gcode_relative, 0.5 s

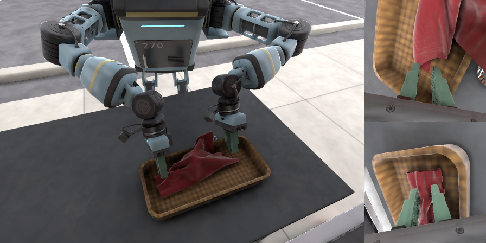R 682 -25 49, 51 13 -85, -81 -27 -53, 20. L 610 210 49, 52 13 -85, -80 -26 -53, 20. Base. Camera 960 -2 552, -69 8 -72, 9 100 2

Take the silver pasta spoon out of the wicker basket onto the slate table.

T1 G91 G1 X-40.4 Y-10.6 Z77.3 A-2.1 B7.8 C-0.2 S49.8
T2 G91 G1 X-41.5 Y-10.2 Z76.9 A-2.0 B8.2 C-0.2 S50.2
